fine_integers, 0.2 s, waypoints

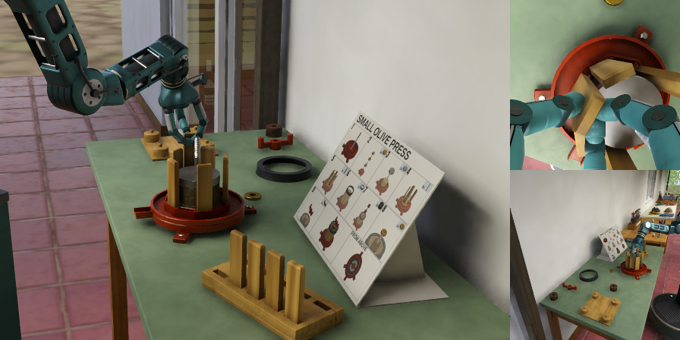R 560 -36 178, 19 -19 -96, -67 -74 2, 5, tips 0 -18 151, 6 4 149, -6 3 149. Base. Camera -813 -987 723, 82 46 -35, 50 -87 3
56022,-3632,17812,28103,-10715,3752,512,0,-1848,15144,618,357,14875,-604,349,14864,0,0,0

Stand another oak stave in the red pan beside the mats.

55772,-3892,16212,27968,-10599,3788,1531,0,1853,12445,-482,-1843,13475,702,-1855,13278,7,0,-1
